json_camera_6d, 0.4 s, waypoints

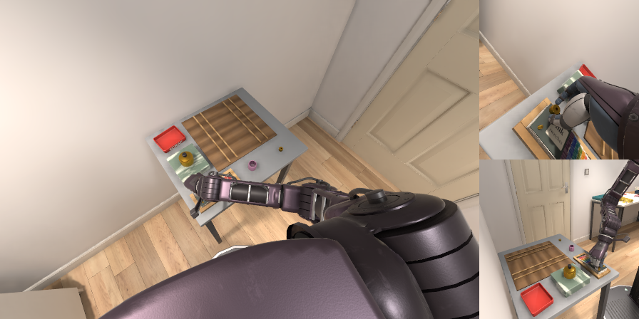R -152 119 717, 0 49 87, -77 -55 31, 12, tips 12 22 105, 13 57 106, 5 37 56, -8 35 50, -18 34 45. Base. Head -22 61. Camera 1507, 0 -49 -87
{"arm": {"position": [-0.152, 0.119, 0.717], "rotation": [-0.633, 0.674, -0.380, -0.774, -0.550, 0.314], "gripper": 0.012, "thumb": [0.012, 0.022, 0.105], "index": [0.013, 0.057, 0.106], "middle": [0.005, 0.037, 0.056], "ring": [-0.008, 0.035, 0.050], "little": [-0.018, 0.034, 0.045]}, "base": [0.000, 0.000, 0.000], "head": [-0.378, 1.056]}

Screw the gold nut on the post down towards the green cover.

{"arm": {"position": [-0.152, 0.118, 0.717], "rotation": [0.065, 0.866, -0.496, -0.998, 0.058, -0.029], "gripper": 0.013, "thumb": [0.013, 0.021, 0.105], "index": [0.013, 0.057, 0.106], "middle": [0.005, 0.036, 0.061], "ring": [-0.008, 0.033, 0.054], "little": [-0.018, 0.034, 0.047]}, "base": [0.000, 0.000, 0.000], "head": [-0.378, 1.056]}
